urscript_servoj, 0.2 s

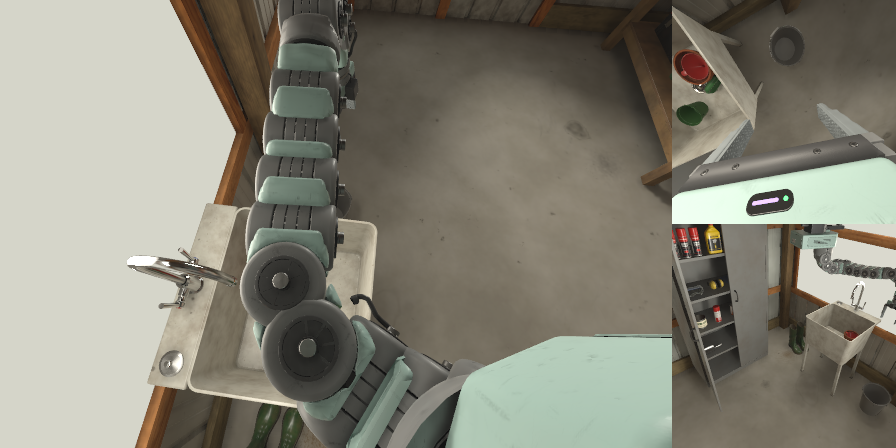R joints 11 31 28 3 -10 -34 -75, 453 -537 1133, -13 -8 -99, 11 -99 7, 110. Torso joints 431. Base. Camera 244 -50 1733, 16 -33 -93, -90 -43 0
servoj([0.1846, 0.5340, 0.4935, 0.0519, -0.1768, -0.5889, -1.3131])
rq_move(0)
set_torso([0.431])
set_base([0.000, 0.000, 0.0000])

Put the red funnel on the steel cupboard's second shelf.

servoj([0.1258, 0.4764, 0.4603, 0.0819, -0.0743, -0.6027, -1.2166])
set_torso([0.430])
set_base([0.000, 0.000, -0.0004])
